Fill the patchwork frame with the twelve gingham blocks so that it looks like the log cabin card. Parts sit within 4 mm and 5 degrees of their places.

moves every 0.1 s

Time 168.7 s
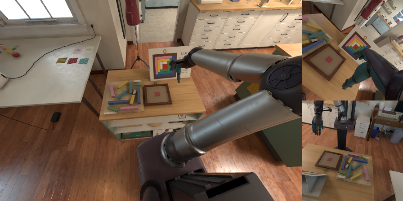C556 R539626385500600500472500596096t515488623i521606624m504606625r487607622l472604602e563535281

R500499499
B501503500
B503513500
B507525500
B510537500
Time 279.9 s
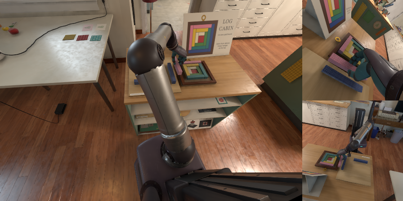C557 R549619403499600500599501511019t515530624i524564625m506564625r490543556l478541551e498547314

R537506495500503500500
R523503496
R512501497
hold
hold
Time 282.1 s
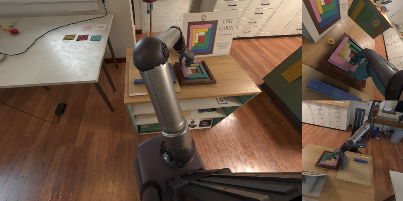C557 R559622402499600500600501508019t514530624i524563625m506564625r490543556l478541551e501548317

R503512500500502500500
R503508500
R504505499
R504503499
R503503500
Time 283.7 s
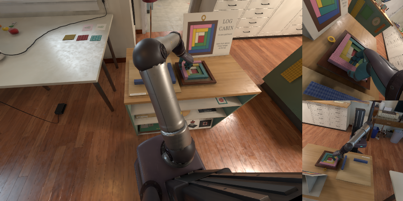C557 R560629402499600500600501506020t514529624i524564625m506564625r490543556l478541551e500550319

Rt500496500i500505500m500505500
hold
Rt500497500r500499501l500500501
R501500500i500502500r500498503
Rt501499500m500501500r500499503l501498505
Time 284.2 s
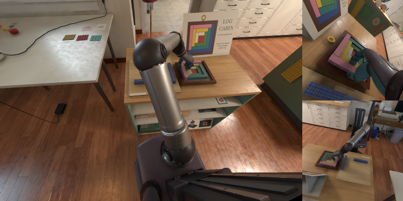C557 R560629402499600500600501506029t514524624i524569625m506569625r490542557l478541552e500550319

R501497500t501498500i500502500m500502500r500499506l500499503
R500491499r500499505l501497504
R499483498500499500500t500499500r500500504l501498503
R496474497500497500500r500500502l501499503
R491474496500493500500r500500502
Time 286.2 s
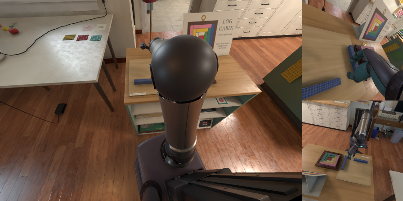C557 R520619387500600500553500585033t515523624i524571625m506571625r490540566l479539559e514531282

R464499485500475500500
R464499485500475500500
R464499485500475501500
R464499484500475501500
R466503485500476501500
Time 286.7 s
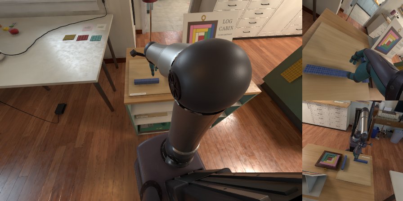C557 R505619382500600500520500598033t515523624i524571625m506571625r490540566l479539559e521529276

R468510486500477500500
R474516489500481500500
R481517492500486500500
R489514495
R495508497500496501500
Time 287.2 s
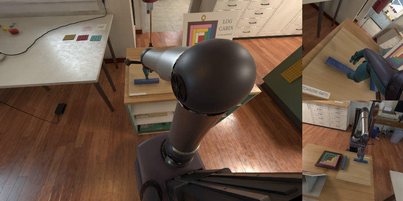C557 R495624378500600500495500600033t515523624i524571625m506571625r490540566l479539559e521529276

hold
hold
hold
hold
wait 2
R501502499
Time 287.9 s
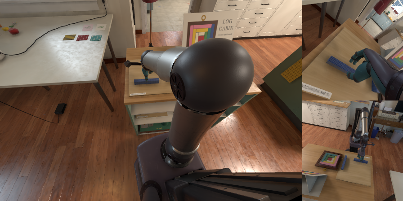C557 R494625377499600500494500600033t515523624i524571625m506571625r490540566l479539559e521529277

R502506498500499500500
R502511498
R501515499
R501514499
R501511499t500505500i500496500m500495500
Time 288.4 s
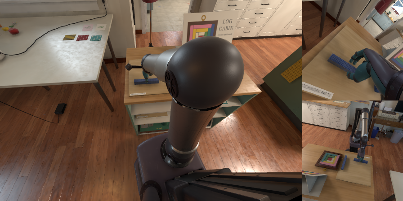C557 R494630377500600500493500600033t515523624i524571625m506571625r490540566l479539559e519529278

R500506499
Rt500505500i500496500m500495500
Rt500504500i500496500m500495500
Rt500504500i500496500m500496500
Rt500501500i499500500m500499500
Rt501506498i500499499m500498498r500501499l500500499
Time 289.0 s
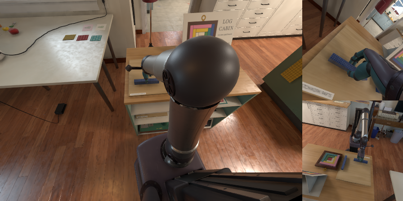C557 R494631377500600500493500600021t515528625i524565625m506564626r490540566l479539559e518530279

Rt501511497i499496499m500496498r500500497l500500497
Rt501512497i500495499m499495498l501500497
Ri499494499m499494498r500500497
Rt501511497m500493498r500500497l501501498
R501497500i499494498m500493498r500500497l501500498
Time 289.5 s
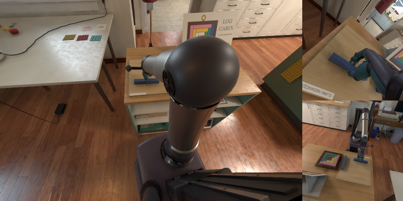C557 R494631377500600500493500600019t515530624i523564625m506564625r490540562l479540556e518530279

R501492500r500500497l500500498
R501482500t500512497r500500497l500500498
R503471500
R509465499r500501498l500501498
R519468499
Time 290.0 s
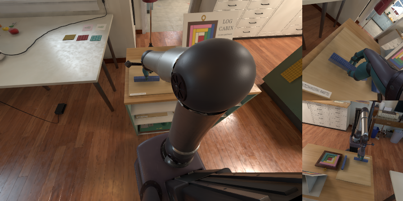C557 R495624377500600500493500600019t515530624i523564625m506564625r490540558l479540553e522529276

R532476500
R547486501r499501499l500501499
R558493502
R566498501
R570499501r500501499
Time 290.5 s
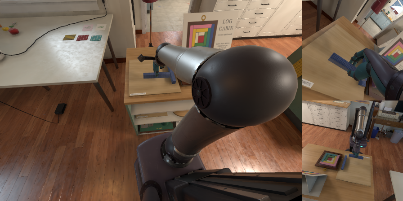C557 R513618377499600500493500600019t515530624i523564625m506564625r490541557l478542551e528528271

R571500502
R572500502
R572500502
R573499502501499499500
R573499502
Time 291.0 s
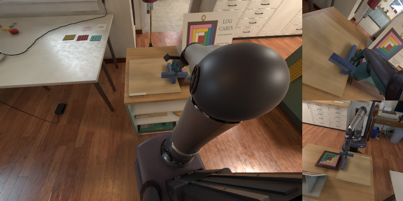C557 R541618378499600500493500600019t515530624i523564625m506564625r490542556l478542551e527529274

R572500502e489504535
R572500502
R568502502
R563507501
R551509500500499500500
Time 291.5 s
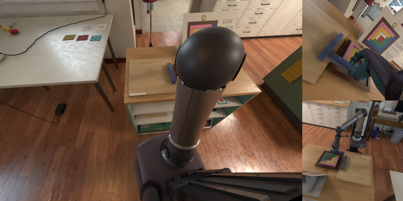C557 R569619379500600500492500600019t515530624i523564625m506564625r490542556l478542551e524531289

R537507500
R523503500
R512501500
hold
hold
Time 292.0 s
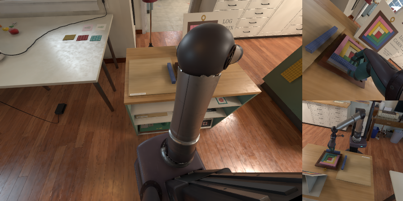C557 R579621379500600500491500600019t515530624i523564625m506564625r490542556l478542551e526533297

hold
R500499499
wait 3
R500502499
R500506499
R500511498
R500514498
